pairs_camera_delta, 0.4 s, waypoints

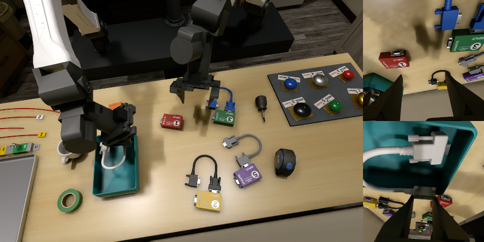R -159 52 596, 56 34 75, -15 -86 50, 33. L 45 -59 624, -7 86 50, 98 15 -14, 75. Camera 609, -6 -48 -87

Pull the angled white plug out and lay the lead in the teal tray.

R: position x=-8 y=+15 z=+28 rotation rx=+0.6 ry=+0.1 rz=+0.6 grip=-10 | L: position x=+82 y=+2 z=+9 rotation rx=+1.4 ry=+1.4 rz=+0.7
